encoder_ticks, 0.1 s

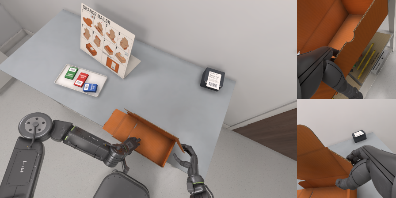R joints 35 62 -46 123 39 -32 102, 523 -137 167, 23 85 -47, 97 -26 0, 41, tips 13 13 105, 18 67 105, 3 67 105, -10 66 102, -23 68 92. L joints 90 36 -116 121 47 -60 80, 430 69 21, -16 6 -98, -92 34 17, 81, tips 13 10 103, 18 -89 104, 3 -103 101, -11 -90 102, -24 -88 86. Torso joints 679. Base. Camera 419 -19 851, 35 16 -92, 47 -88 2
2449,2756,1526,3445,2496,1687,3211,41,13,13,105,18,67,105,3,67,105,-10,66,102,-23,68,92,3075,2459,728,3423,2588,1362,2959,81,13,10,103,18,-89,104,3,-103,101,-11,-90,102,-24,-88,86,679,0,0,2048

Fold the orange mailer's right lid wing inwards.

2392,2715,1560,3509,2389,1621,3289,39,13,13,105,18,64,105,3,66,105,-10,66,102,-23,68,92,3072,2452,724,3403,2617,1373,2939,80,13,10,103,18,-89,104,3,-106,101,-11,-90,102,-24,-88,86,678,0,0,2048
